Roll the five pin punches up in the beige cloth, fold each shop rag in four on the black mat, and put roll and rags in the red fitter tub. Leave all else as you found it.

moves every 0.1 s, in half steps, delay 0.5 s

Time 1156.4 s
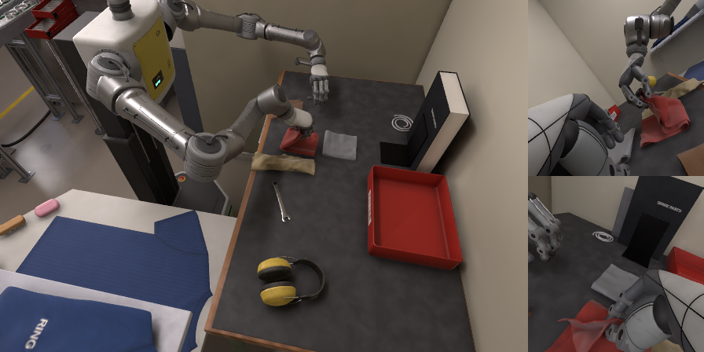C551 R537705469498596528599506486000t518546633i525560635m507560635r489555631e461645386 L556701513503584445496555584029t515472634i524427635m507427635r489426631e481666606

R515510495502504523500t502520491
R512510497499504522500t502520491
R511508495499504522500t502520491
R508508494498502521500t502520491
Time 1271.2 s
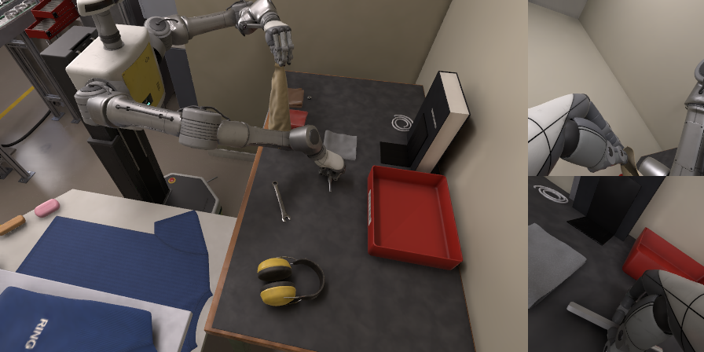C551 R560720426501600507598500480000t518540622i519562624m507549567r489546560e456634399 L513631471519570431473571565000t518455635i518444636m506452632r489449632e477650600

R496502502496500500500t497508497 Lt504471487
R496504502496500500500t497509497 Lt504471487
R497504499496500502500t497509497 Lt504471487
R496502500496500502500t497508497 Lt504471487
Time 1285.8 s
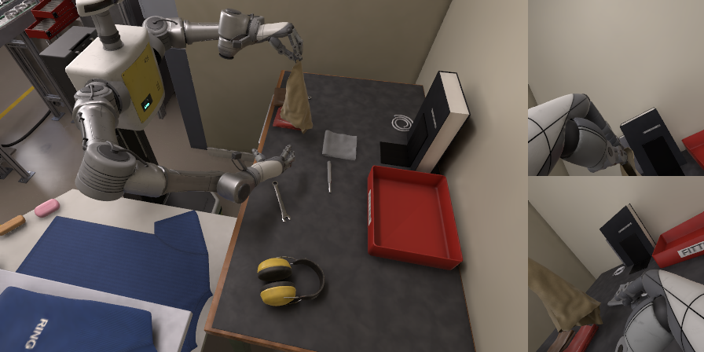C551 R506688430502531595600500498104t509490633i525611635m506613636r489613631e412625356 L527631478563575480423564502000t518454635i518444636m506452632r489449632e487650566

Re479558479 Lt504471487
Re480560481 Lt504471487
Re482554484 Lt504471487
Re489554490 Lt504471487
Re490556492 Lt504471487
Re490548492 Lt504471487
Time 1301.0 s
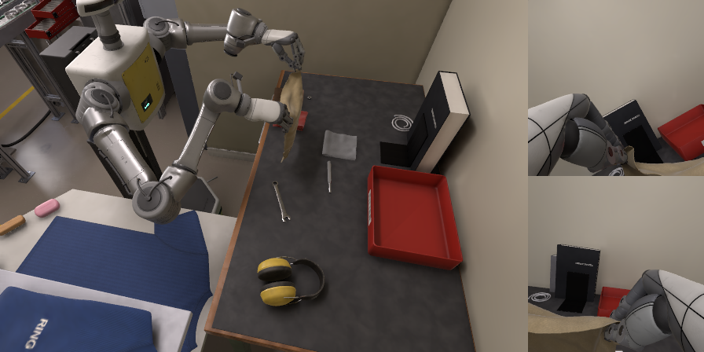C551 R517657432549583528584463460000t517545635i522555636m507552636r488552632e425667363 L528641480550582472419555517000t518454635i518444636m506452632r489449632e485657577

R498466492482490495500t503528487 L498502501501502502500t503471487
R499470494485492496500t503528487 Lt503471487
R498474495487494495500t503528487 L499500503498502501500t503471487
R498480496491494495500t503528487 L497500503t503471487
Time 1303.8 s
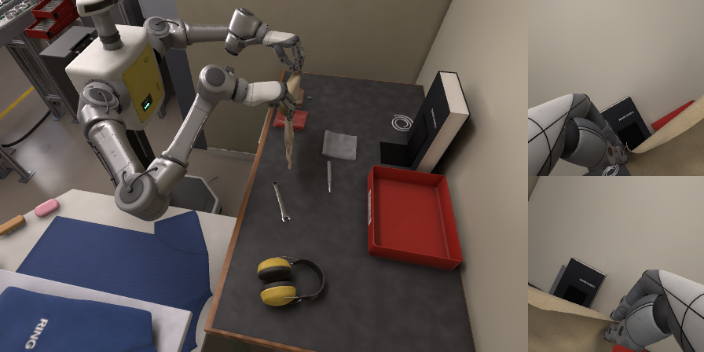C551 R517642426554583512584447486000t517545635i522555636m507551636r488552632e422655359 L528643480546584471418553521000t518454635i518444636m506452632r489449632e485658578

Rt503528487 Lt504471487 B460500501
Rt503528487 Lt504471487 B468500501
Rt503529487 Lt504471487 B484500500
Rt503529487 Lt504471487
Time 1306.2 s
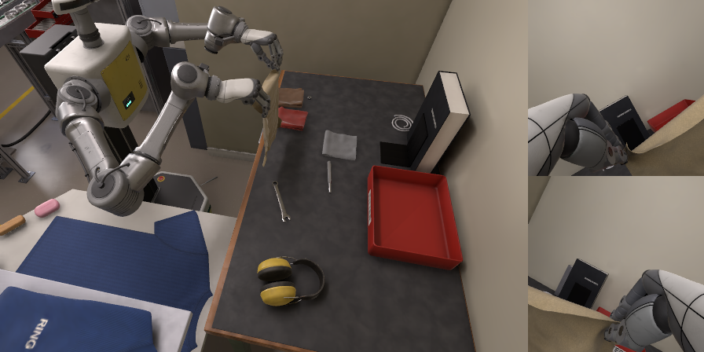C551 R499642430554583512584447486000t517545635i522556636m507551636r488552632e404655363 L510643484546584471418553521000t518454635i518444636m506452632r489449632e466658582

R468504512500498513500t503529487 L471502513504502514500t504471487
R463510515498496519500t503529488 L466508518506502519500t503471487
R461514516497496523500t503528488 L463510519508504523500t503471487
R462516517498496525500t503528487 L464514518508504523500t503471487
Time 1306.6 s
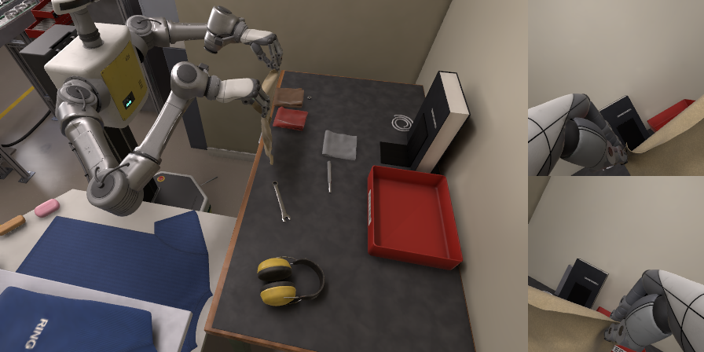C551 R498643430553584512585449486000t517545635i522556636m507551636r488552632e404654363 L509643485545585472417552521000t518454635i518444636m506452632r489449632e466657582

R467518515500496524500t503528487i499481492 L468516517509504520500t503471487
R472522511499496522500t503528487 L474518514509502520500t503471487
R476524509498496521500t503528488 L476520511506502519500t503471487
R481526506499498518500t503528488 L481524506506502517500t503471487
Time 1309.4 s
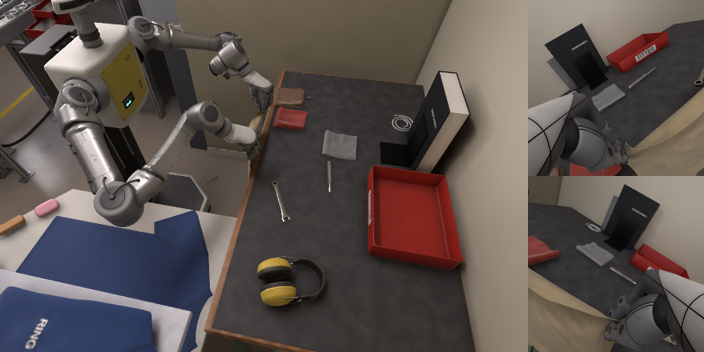C551 R488696435507599514600494494000t518545635i525555636m507552636r488552632e402670364 L499695490501599485405506532000t518454635i519444636m506452632r489449632e460680588

R541516492501498502500t503528488 L541518494501500502500t504471487
R541514492499500503500t503528488 L541514494499500503500t504471487
R541512492499500503500t503528488 L541512492499502503500t504471487
R541510492501500502500t503528487 L541510494501500502500t504471487e510488478
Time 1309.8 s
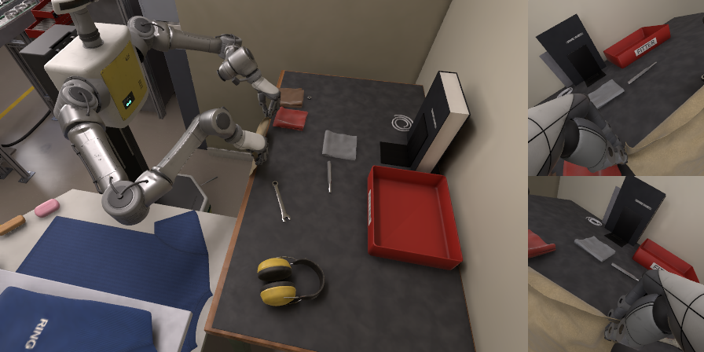C551 R495702433504599514600497494000t518546635i525555636m507553636r488552632e405672367 L506701489499599486405503532000t518455635i519444636m506452632r489449632e460681585

R539508493502500504500t503527487 L541508492502500504500t504471487
R541506492500500504500t503527488 L541506492t504471487
R541506494499500503500t503527488 L540506495501500502500t503471487
R537504494499500503500t503528488 L538504496501500502500t504471487
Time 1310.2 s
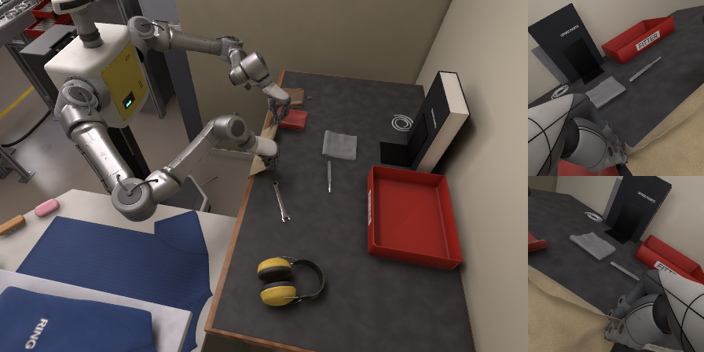C551 R505706431501599514600500495000t518546635i525556636m507553636r488552632e410673371 L516705487496599487405500533000t518455635i518444636m506452632r489449632e461680581

R529500496t503528488 L531502495501500502500t504471487
R520500495500500500500t503528488 L523500496t504471487
R514498498500500500500t503528488 L514498498500500500500t504471487
R506498499t503527488 L506498499t504471487
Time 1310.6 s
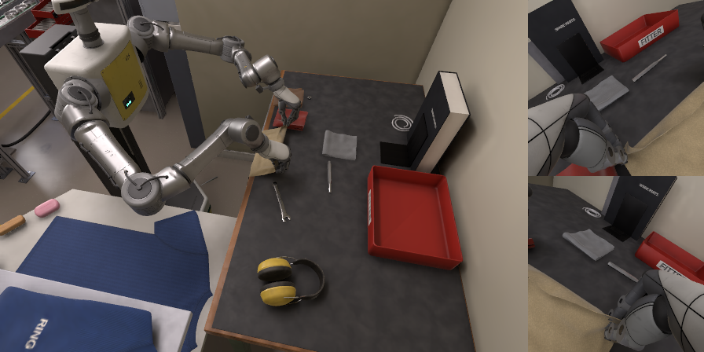C551 R514708430497599514600504495000t518545635i525555636m507553636r488552632e416672376 L525707485493599488406497533000t518455635i518444636m506452632r489449632e463678576

Rt503527488 Lt504471487
R498498501t503527488 Lt504471487
Rt503528488 Lt504471487
Rt503528488 Lt504471487
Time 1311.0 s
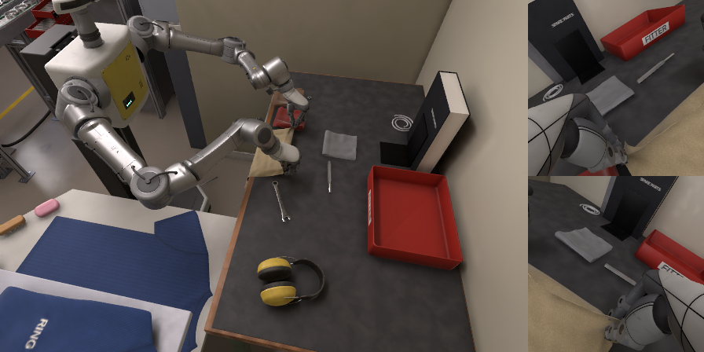C551 R520709428495599514600505496000t518546635i525555636m507553636r488552632e419671379 L532708484491599489406495533000t518455635i518444636m506452632r489449632e465676572

Rt503528488 Lt504471487
Rt503527488 Lt504471487
Rt503527488 Lt504471487
Rt503527488 Lt504470487
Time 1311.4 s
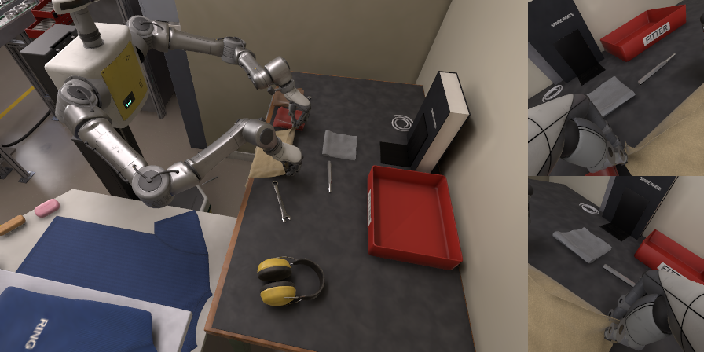C551 R521709428496599514600505495000t518546635i525555636m507553636r488552632e420671380 L532708484491599488406495533000t518455635i518444636m506452632r489449632e465676572

Rt503527488 L497498499t504470487
Rt503527488 Lt504470487
Rt503527488 Lt504470487
Rt503527488 Lt504470487
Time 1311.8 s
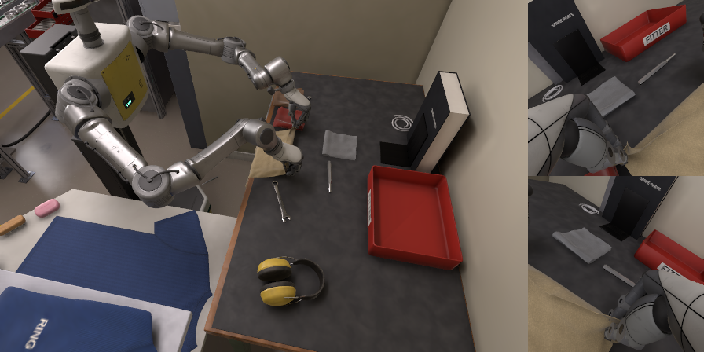C551 R521709428496599514600505495000t518546635i525555636m507553636r488552632e420671380 L532708484491599489406495533000t517455635i519444636m506453632r489449632e465676572

Rt503527488 Lt504470487
Rt503527488 Lt504470487
Rt503527488 Lt504470487
Rt503527488 Lt504470487
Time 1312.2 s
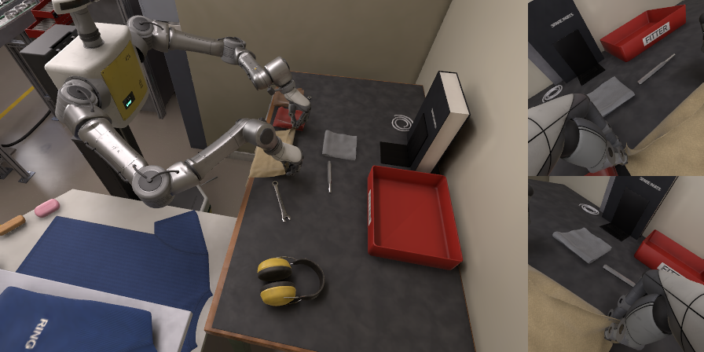C551 R521709428496599514600505495000t518546635i525555636m507553636r488552632e420671380 L532708483491599489406495533000t517455635i519444636m506453632r489449632e465676572

Rt503527488 Lt504470487
Rt503527488 Lt504470487
Rt503527488 Lt504470487
Rt503527488 Lt504470487
Rt503527488 Lt504470487
Rt503527488 Lt504470487
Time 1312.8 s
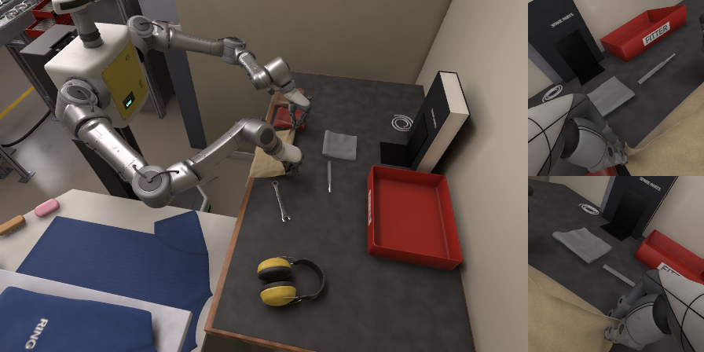C551 R521709428496599514600505495000t518546635i525555636m507553636r488552632e420671380 L532708483491599489406495533000t518455635i518444636m506453632r489449632e465676572

Rt503527488 Lt504470487
Rt503527488 Lt504470487
Rt503527488 Lt504470487
Rt503527488 Lt504470487
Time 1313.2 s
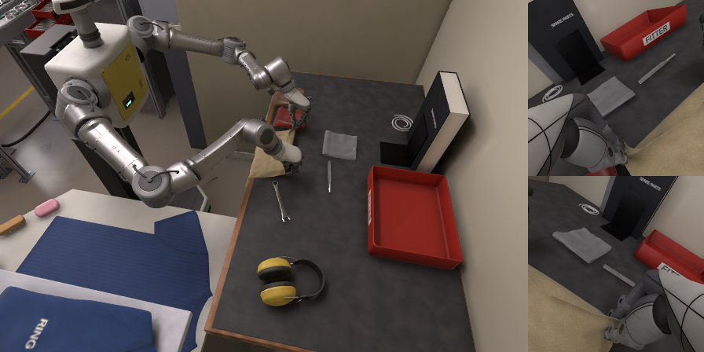C551 R521709428496599514600505495000t518546635i525555636m507553636r488552632e420671380 L532708483491599489406495533000t518455635i518444636m506453632r489449632e465676572

Rt503527488 Lt504470487
Rt503527488 Lt504470487
Rt503527488 Lt504470487
Rt503527488 Lt504470487
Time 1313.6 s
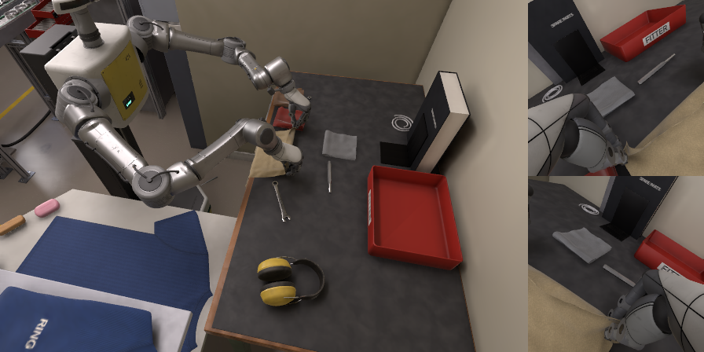C551 R521709428496599514600505495000t518546635i525555636m507553636r488552632e420671380 L532708483491599488406495533000t518455635i518444636m506452632r489449632e465676572

Rt503527488 Lt504470487
Rt503527488 Lt504470487
Rt503527488 Lt504470487
Rt503527488 Lt504470487
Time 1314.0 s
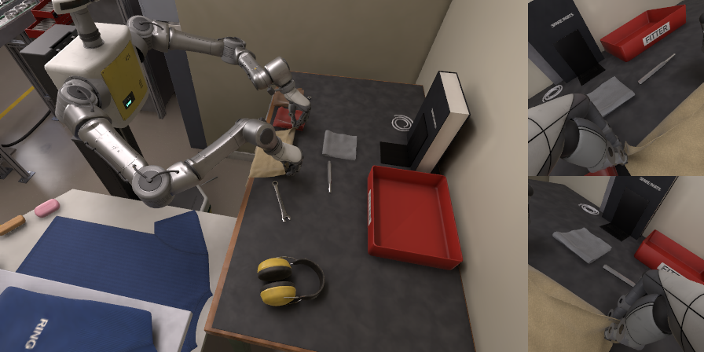C551 R521709428496599514600505495000t518546635i525555636m507553636r488552632e420671380 L532708484491599489406495533000t517455635i518444636m506453632r489449632e465676572

Rt503527488 Lt504470487
Rt503527488 Lt504470487
Rt503527488 Lt504470487
R498498501t503527488 Lt504470487
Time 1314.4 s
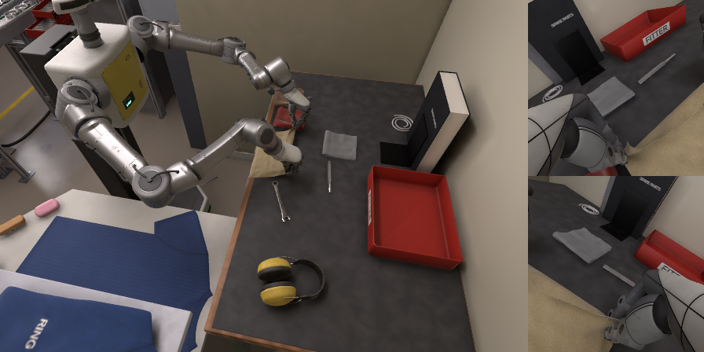C551 R521709428496599514600505495000t518546635i525555636m507553636r488552632e420671380 L532708483491599489406495533000t518455635i518444636m506452632r489449632e465676572

R502500499t503527488 L503498501t504470487
R506500499t503527488 L506500499t504470487
R511502499501500502500t503527488 L511502499501500502500t504470487
R514504498499500503500t503527488 L514504498t504470487
R519506498499500503500t503527488 L520506495501500502500t504470487
R523508496499500503500t503527488 L523508496501500502500t504470487
R523510496499500503500t503527488 L521510497502500504500t504470487
R521510497500500504500t503527488 L521512497502500504500t504470487
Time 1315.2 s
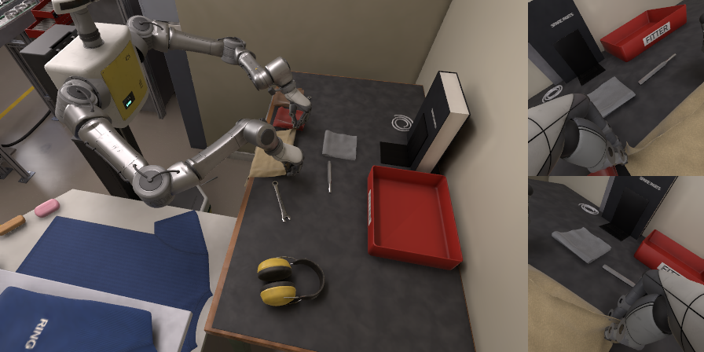C551 R522709428495599514600505495000t518546635i525555636m507553636r488552632e421671381 L533709483490599489406495533000t518455635i518444636m506452632r489449632e465676570

R521510497500500504500t503527488 L521512497502502504500t504470487
R521510497500498504500t503527488 L521512497502500504500t504470487
R516510497t503527488 L516510497502500504500t504470487
R511510499501500502500t503527488 L511508499t504470487
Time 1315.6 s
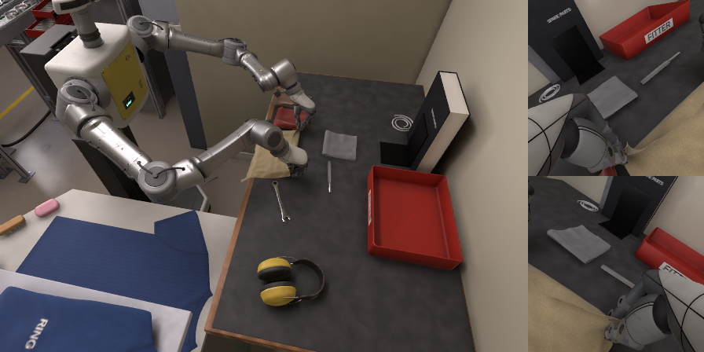C551 R527712427493599514600508496000t518546635i525555636m507553636r488552632e424671385 L538711482488599490406492534000t518455635i518444636m506452632r489449632e466674565

R508506498501500502500t503527488 L507504501501500502500t504470487
R504502500499500503500t503527488 L504504500t504470487
Rt503527488 Lt504470487
Rt503527488 Lt504470487
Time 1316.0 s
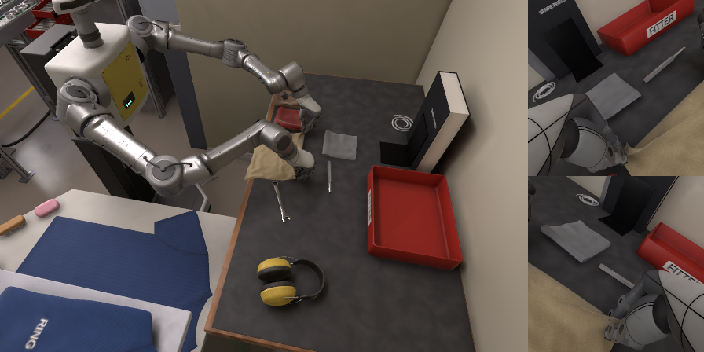C551 R532714426489598514599512496000t518546635i525555636m507553636r488552632e428670390 L543714481484598491407488534000t518455635i518444636m506452632r489449632e467673559

Rt503527488 Lt504470487
Rt503527488 Lt504470487
R498498501t503527488 Lt504470487
Rt503527488 Lt504470487
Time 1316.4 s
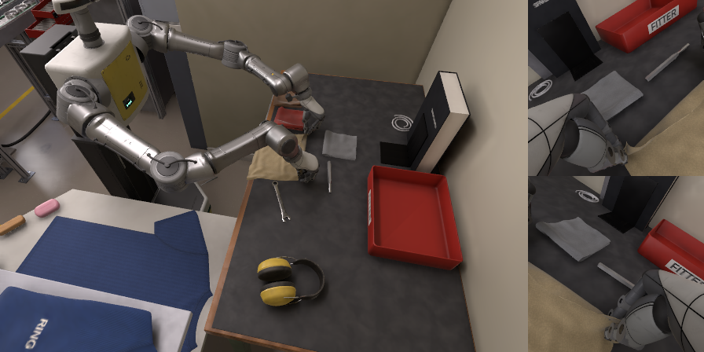C551 R534716426487598514599514497000t518546635i525555636m507553636r488552632e430670392 L545715481482598491407486534000t518455635i518444636m506452632r489449632e467672557

Rt503527488 Lt504470487
Rt503527488 Lt504470487
Rt503527488 Lt504470487
Rt503527488 Lt504470487
Rt503527488 Lt504470487
R494498501t503523490i496485494m499493496r500501500e503494503 L495498502t503475489i503516494m500499500r500498500
R492498502t501512495i498493497m499498497r500504500 L492496502t501486495i504510497m500495502r500496500
R490496502t500502499i500501500m499502499r500505500 L490496502t500497498i504503499m500493503r500495500
R488496503t500498500i500503500m499504499r500505500 L490496502t500503500i501501499m500493503r500495500
R488496503t500500499i500503500 L488498503t500502499i502498499m500493502
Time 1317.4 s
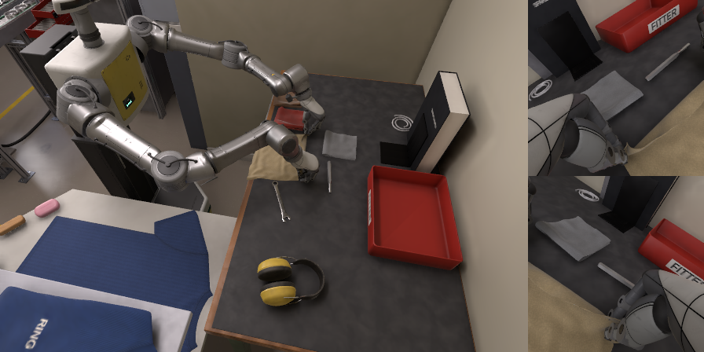C551 R534716426487598514599514497000t518546635i525556636m507553636r488552632e430670392 L545715481483598491407486534000t518455635i518444636m506452632r489449632e467672557

R490496502t500497499i501509500m500506500r500505500 L488496503t499504499i502491500m500492502r500495500
R491496504t499494499i500511499m500508500r500507500 L490496502t499507498i501489498m500491500r500493500
R491496504t499490499i500516497m500510500r500508499 L490496502t498511499i500485498m500490500r500492499
R492496502t498489500i500512499m500511500r500511500 Lt498511500i500489500m500489500r500492499
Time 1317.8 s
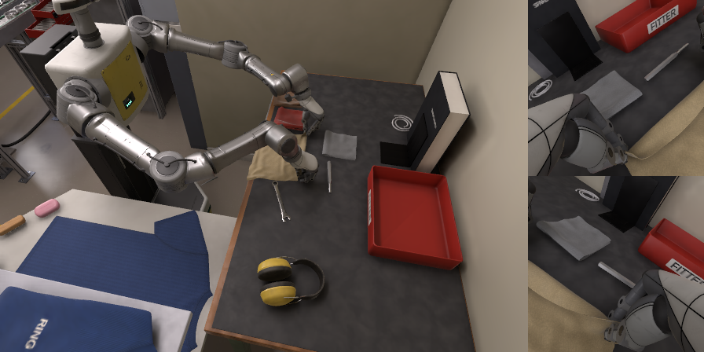C551 R532716426487598514599514497000t517543635i525555636m506555635r488556632e429669391 L544715481483598492407486534000t517456635i524445636m506448634r489444632e467673559

Rt498490500i500509500m500510500r500510500 L495498502t498509501i500492501m500489501r500491500
R496498502i500503501r500508500 Lm500493500r500491501
hold
Lt500501500m500499500
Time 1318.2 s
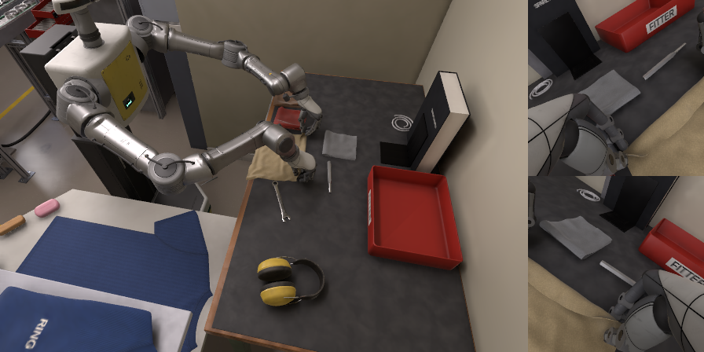C551 R531716426487598514599514496007t517539634i525563635m506562635r488562631e428669389 L542715482483598491407487534007t517461634i525436635m506438635r489438631e466674560

hold
hold
hold
L498496501
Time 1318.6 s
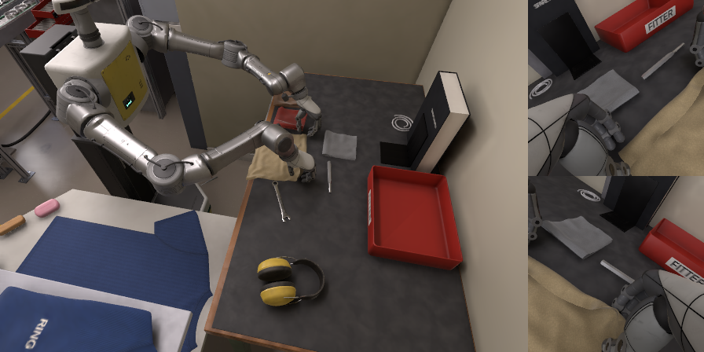C551 R530716426487598514599514496029t515528634i525574635m506573635r488573631e428669389 L542715482483598492407486534029t515472634i525427635m506427635r489427631e466674561

R498488501 L498490501
R498478501 L498480501
R497468499 L501470502
R497460497 L502462504
R499460498 L501458506e506474495
R504464498 L497458508e506472499
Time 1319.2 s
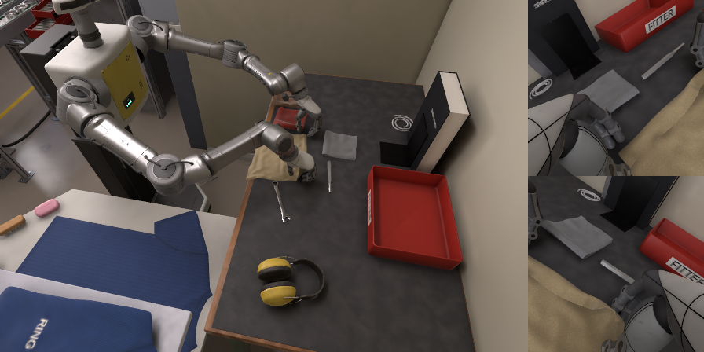C551 R531715426487598514599514497030t515528634i525573635m506573635r488574631e428669389 L542714482483598492407486534029t515472634i525427635m506426635r489426632e466673560

R504470500497502497500 L495460513500502496500
R506476504493504494500 L489462520500502491500
R507482506492506493500 L483468530500502491500
R510484508490506492500 L478470539499504489500
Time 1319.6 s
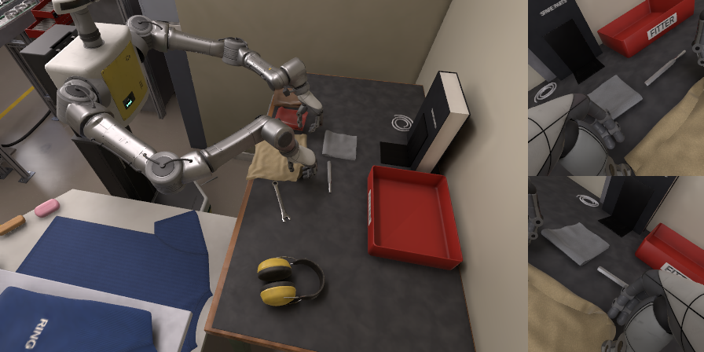C551 R531708426487598514599514497030t515528634i525573635m506573635r488574631e428666388 L542707482483598492407486534029t515472634i525427635m506426635r489426632e467669561

R513488509489506490500 L475474547499504487500
R517488512489506490500 L470480551500504487500
R515492513490506492500 L470484549501504488500
R511496510492506493500 L473490543501504493500
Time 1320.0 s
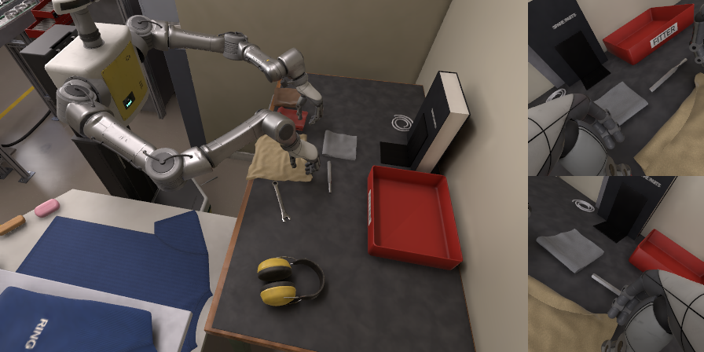C551 R533703426490599511599510493030t515528634i525573635m506573635r488574631e429663389 L541699486488599492407491535029t515472634i525427635m506426635r489426632e468667567

R510498507496504495500 L479494536500504496500
R506498504497502497500 L485496525
R502498504 L491498513499500498500
hold
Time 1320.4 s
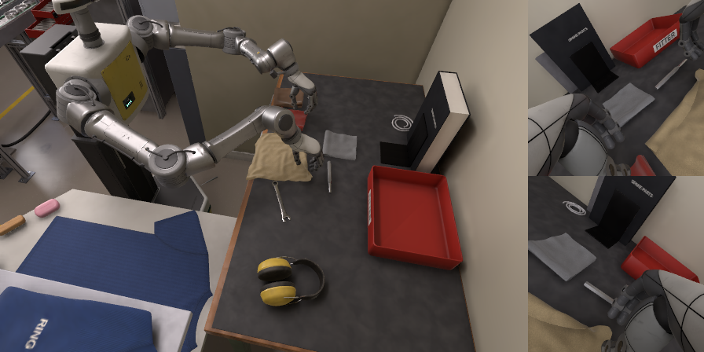C551 R537701428497600503599503488030t515528634i525573635m506573635r488574631e432663392 L536695496498600492407501538029t515472634i525427635m506426635r489426632e465669582

hold
hold
B497503500
B490511500
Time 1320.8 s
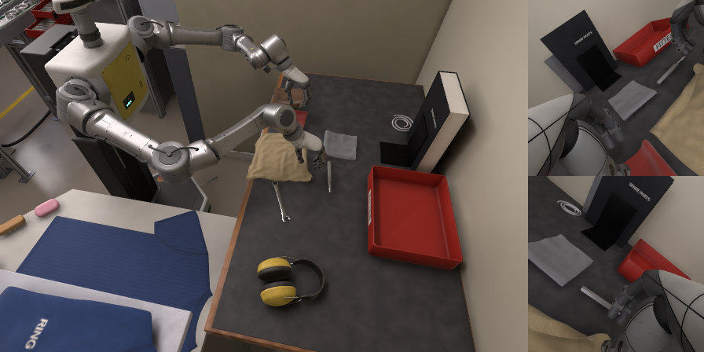C551 R539701429500600500599500486030t515528634i525573635m506573635r488574631e433663394 L533694502501600492408504539029t515472634i525427635m506426635r489426632e462670589

B481522500
L493494510500500500500 B473533500
B467540500
B464542501
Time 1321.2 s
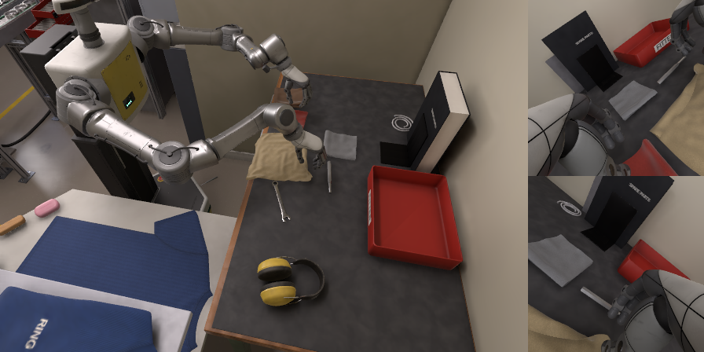C551 R539701429500600500599500486030t515528634i525573635m506573635r488574631e432663395 L533695502501600492408504539029t515472634i525427635m506426635r489426632e462670589

B464541501
B469536500
B476528500
B486517500
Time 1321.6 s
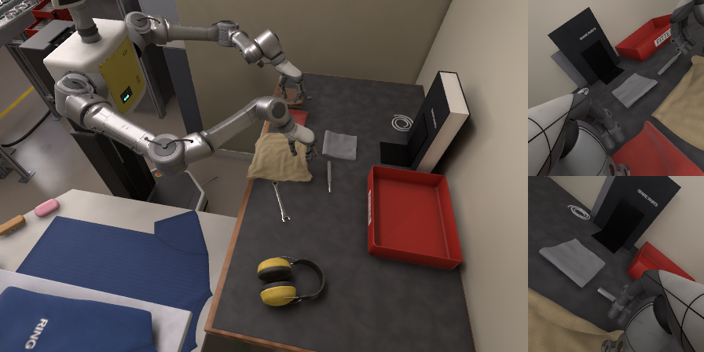C551 R530700444500600500599500486030t515528634i525573635m506573635r488574631e424663409 L524694517501600493408503539029t515472634i525426635m506426635r489426632e454670604

hold
hold
hold
hold
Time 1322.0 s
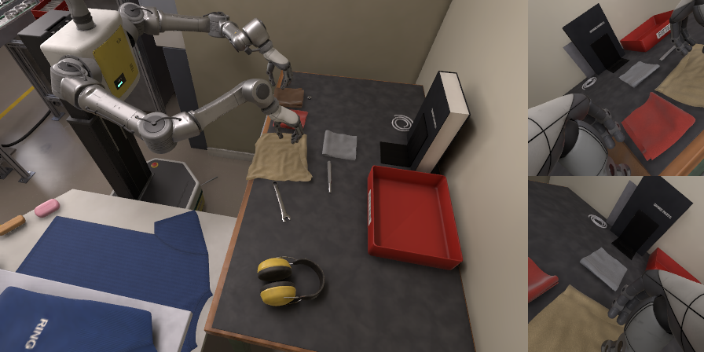C551 R520700463500600500599500486030t515528634i525573635m506573635r488574631e414663428 L514694536501600492408504539029t515472634i525427635m506426635r489426632e444670621

R492490506499500498500
hold
R498500501
L499500498
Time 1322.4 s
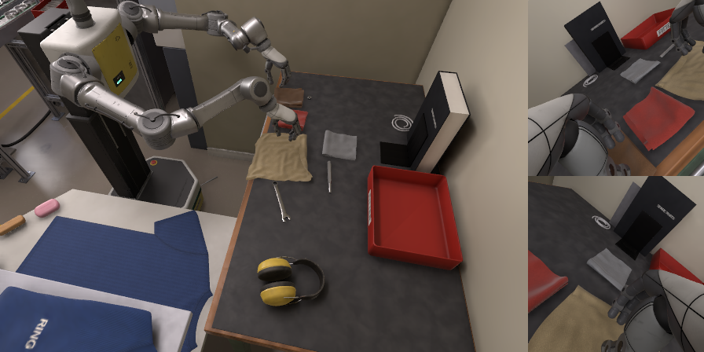C551 R520702463499600500599501486030t515528634i525573635m506573635r488574631e413663429 L514695536500600493408503539029t515472634i525426635m506426635r489426632e443670623

hold
hold
R483494501 L484496499
R470494501500502500500 L472498497500498500500
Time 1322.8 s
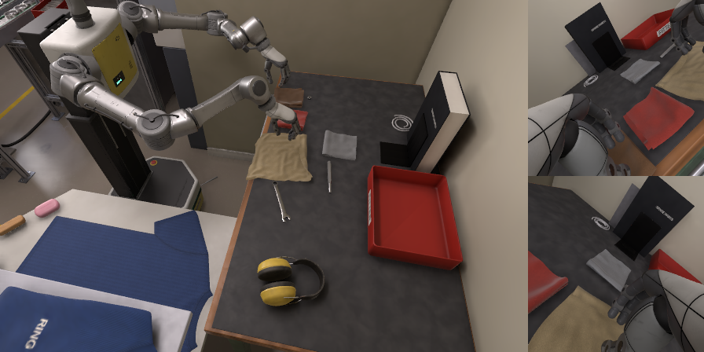C551 R519701464500600500599500486030t515528634i525573635m506573635r488574631e413663429 L513694537501600492408504539029t515472634i525426635m506426635r489426632e443670623

R456494500502502499500 L462500493499496498500
R445494501502502499500 L451504489499494498500
R431494503503504501500 L439508486500492500500
R418496504503504501500 L434512486500492500500
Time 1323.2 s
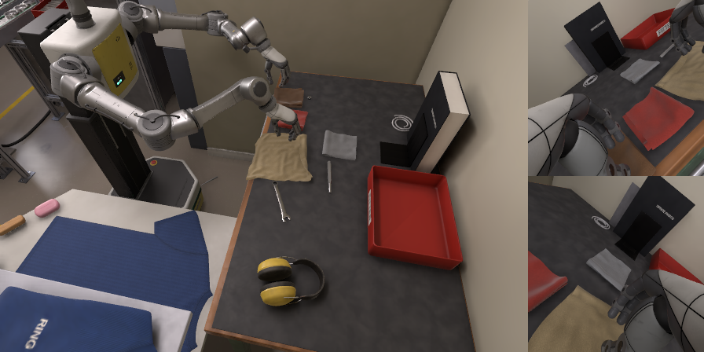C551 R518701464500600500599500486030t515528634i525573635m506573635r488574631e413663428 L512694537501600492408503539029t515472634i525426635m506426635r489426632e443670624

R417496505503504501500 L436516485500492500500
R417498507503504503500e465506463 L442520485500492500500
R416504510503504503500e464506464 L449530486500492500500
R416510510503506501500e464514468 L454540486501492502500
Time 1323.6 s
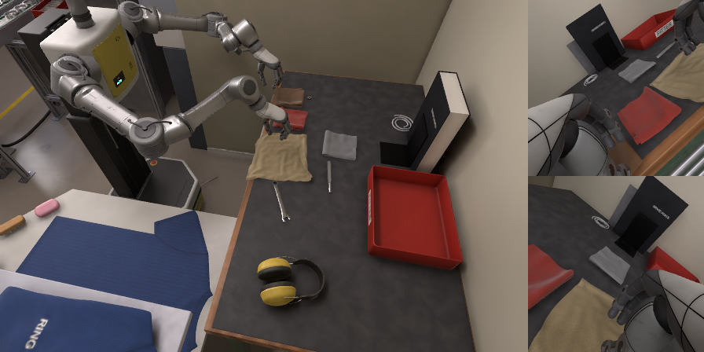C551 R505700464501600501599499483030t515528634i525573635m506573635r488574631e406665420 L501696535502600492406505534029t515472634i525426635m506426635r489426632e441673626

R415518510503506501500e466516474 L456554485501490502500
R415528512502506504500 L461568487501490502500
R422536512502506504500 L466576489501492502500
R429542513501506502500 L471578489501492502500e483544488
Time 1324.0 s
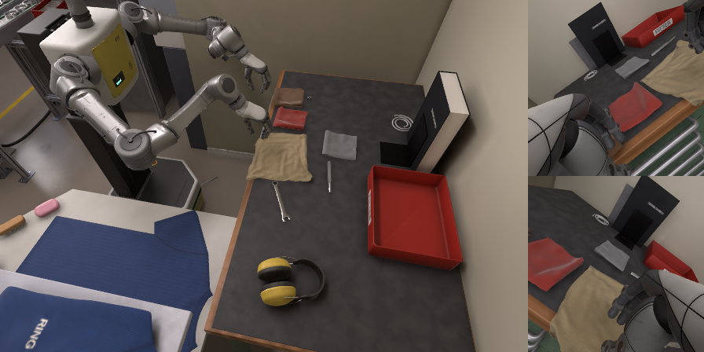C551 R489700466502600503598499481030t515528634i525573635m506573635r488574631e397668410 L490700532504600491404506528029t515472634i525426635m506426635r489426632e439679625

R439546510501506502500 L475578489502492504500
R448550511501506502500 L479574492502494504500
R454556510501506502500 L481574491501496502500
R457564511501506502500 L481574493501496502500
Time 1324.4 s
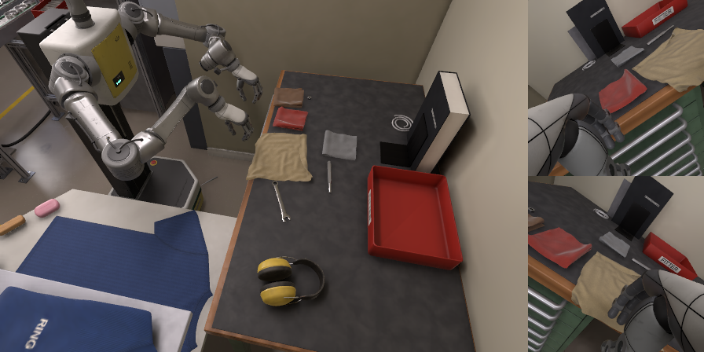C551 R472705468502600505597499476030t515528634i525573635m506573635r488574631e389673404 L482714529503600492402505522029t515472634i525426635m506426635r489426632e436689623

R460574509501506502500 L481576493501496502500e482536489
R462578509500506500500 L484574494e482532489
R466580507498506501500 L486574493501498502500e480534489
R466584507498504501500 L487574495e479532488
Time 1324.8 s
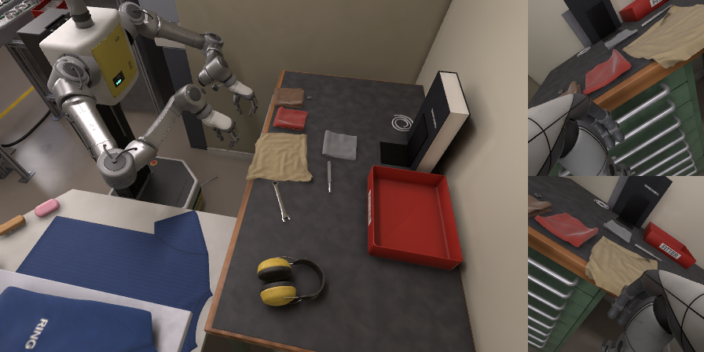C551 R459718470502600505596499471030t515528634i525573635m506573635r488574631e383681403 L477733526501600493401502516029t515472634i525426635m506426635r489426632e432698620

R470584507500504500500 L490574498e478530490
R472582506500504500500 L492572497500500500500e480530489
R472580506500504500500 L493570499e480528489
R474578505500504500500 L496566500e480526489
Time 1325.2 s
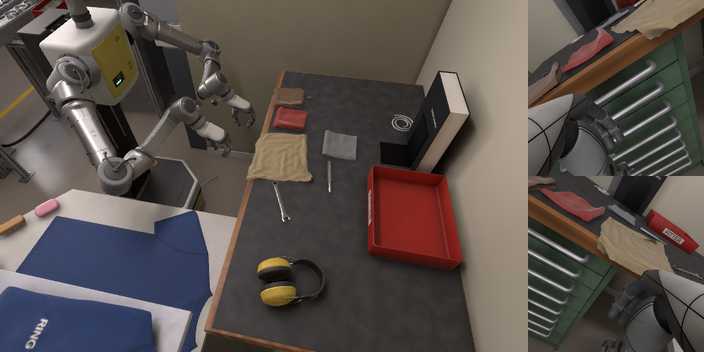C551 R451736472502600505594500467030t515528634i525573635m506573635r488574631e377692404 L474750524499600494401500514029t515472634i525426635m506426635r489426632e428706618

R477578506 L494566501500500500500e481524487
R477578508499502498500 L494566501e481524487
R477578506 L496566502e481524487
R477576506500502500500 L496564502e483522486
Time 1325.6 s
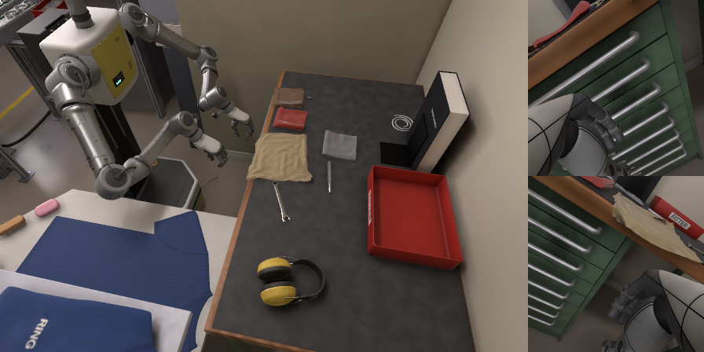C551 R446752473502600505593500464030t515528634i525573635m506573635r488574631e370702406 L473764524499600495401500514029t515472634i525426635m506426635r489426632e423713616

R478576506 L496562502e482522484
R479578507502502499500 L496562502e483522481
R480580509 L497560499e483520481
R484578507499502498500 L496560502e482520480
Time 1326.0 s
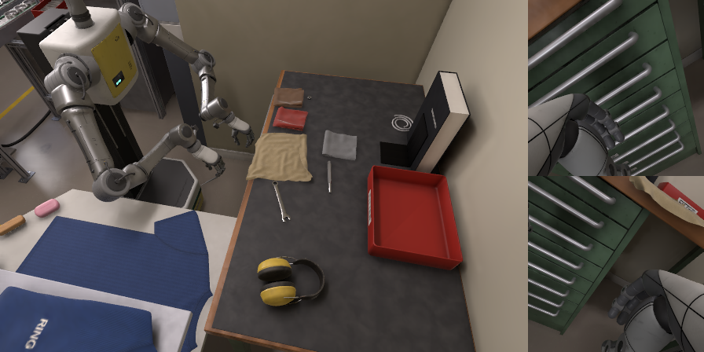C551 R441769474502600504593500463030t515528634i525573635m506573635r488574631e364710410 L472779524499600495401499515029t515472634i525426635m506426635r489426632e419718614

R484580507499502498500 L496560502e483520477
R485578507 L499556503e486518478
R487568506500502500500 L498548501e486516478
R490556507 L498540501e487512482
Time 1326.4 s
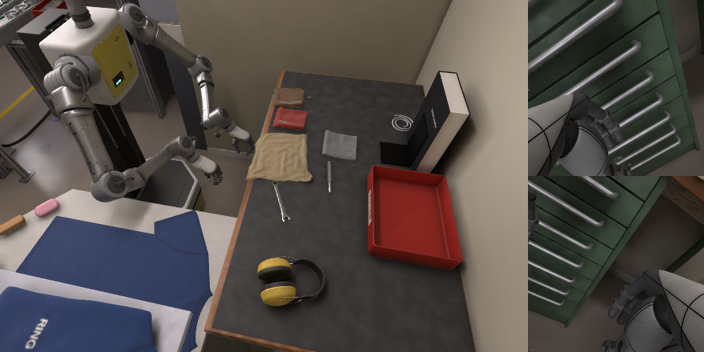C551 R437789476502600505592500461030t515528634i525573635m506573635r488574631e359717414 L472795523499600495401499515029t515472634i525426635m506426635r489426632e415722611

R493542503 L498528501e491508484
R496528502 L498518501e495506489
R498512501 L498508501
hold
